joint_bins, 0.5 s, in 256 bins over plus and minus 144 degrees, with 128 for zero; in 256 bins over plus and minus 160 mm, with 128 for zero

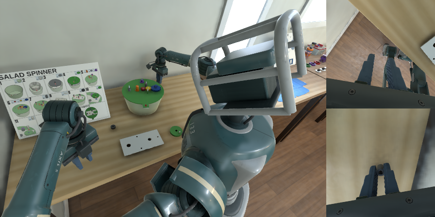R joints 87 48 -90 54 -90 88 -69, 570 -438 39, -1 -1 -100, 97 -26 0, 13. L joints 120 68 -97 119 -70 103 -128, 360 292 200, 0 1 -100, 0 -100 -1, 24. Torso joints 377. Base. Camera 39 401 695, 36 -64 -68, -83 -56 9

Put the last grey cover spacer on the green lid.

136 129 128 138 130 136 128 0 128 128 128 128 128 128 128 57 128 128 128 128
